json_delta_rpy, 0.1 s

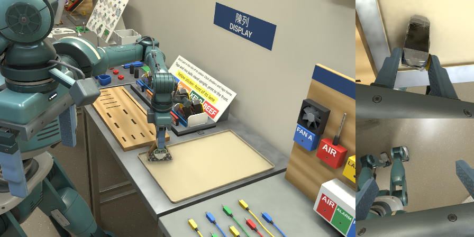R 324 -331 412, 0 0 -100, 0 -100 0, 110. L 319 251 79, 0 0 -100, 43 -90 0, 38. Base. Camera 591 -670 725, -20 84 -50, 96 27 7

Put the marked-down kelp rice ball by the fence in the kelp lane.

{"left": {"grip": 0.29}}
